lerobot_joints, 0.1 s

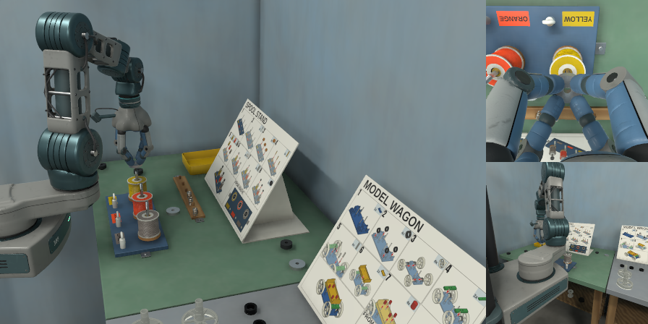R joints -19 -51 0 125 0 55 10, 314 326 948, 0 0 -100, 49 87 0, 17, tips 0 -18 157, 18 0 157, 0 19 157, -18 0 157. Torso joints 571. Base. Camera 579 -1131 1544, 3 92 -39, 100 -4 0
{"j1.pos": -19.1, "j2.pos": -51.3, "j3.pos": -0.3, "j4.pos": 125.3, "j5.pos": 0.2, "j6.pos": 55.2, "j7.pos": 9.9, "grip.pos": 11, "thumb_x.pos": 0.0, "thumb_y.pos": -17.7, "thumb_z.pos": 157.3, "index_x.pos": 18.4, "index_y.pos": 0.0, "index_z.pos": 157.2, "middle_x.pos": 0.0, "middle_y.pos": 18.5, "middle_z.pos": 157.2, "ring_x.pos": -17.9, "ring_y.pos": 0.0, "ring_z.pos": 157.3, "t1.pos": 570.5, "forward.pos": 0.0, "left.pos": 0.0, "turn_left.pos": 0.0}

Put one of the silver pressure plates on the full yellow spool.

{"j1.pos": -19.1, "j2.pos": -51.4, "j3.pos": 0.4, "j4.pos": 125.9, "j5.pos": 0.2, "j6.pos": 53.9, "j7.pos": 9.9, "grip.pos": 1, "thumb_x.pos": 0.0, "thumb_y.pos": -8.1, "thumb_z.pos": 152.5, "index_x.pos": 5.0, "index_y.pos": 0.0, "index_z.pos": 150.4, "middle_x.pos": 0.0, "middle_y.pos": 5.0, "middle_z.pos": 150.4, "ring_x.pos": -4.5, "ring_y.pos": 0.0, "ring_z.pos": 150.5, "t1.pos": 570.5, "forward.pos": 0.0, "left.pos": 0.0, "turn_left.pos": 0.0}
